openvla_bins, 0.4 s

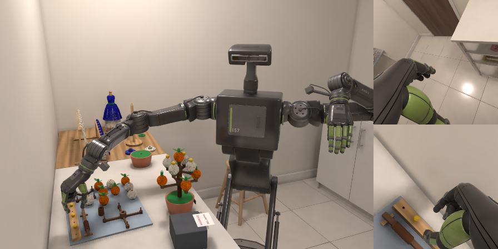R -407 303 1154, -1 96 27, -78 16 -60, 22, tips 15 21 125, 15 73 125, 6 43 74, -10 40 66, -22 39 59. L 505 66 1103, 1 96 30, 32 -28 91, 96, tips 15 12 123, 21 -106 124, 4 -106 125, -13 -107 122, -28 -104 102. Base. Camera 721, -1 -96 -29

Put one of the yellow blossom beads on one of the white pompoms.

127 128 127 127 130 128 57 128 128 128 128 128 128 128 128 128 128 128 128 128 128 128 128 128 128 128 128 128 255 128 128 128 128 128 128 128 128 128 128 128 128 128 128 128 128 128 128
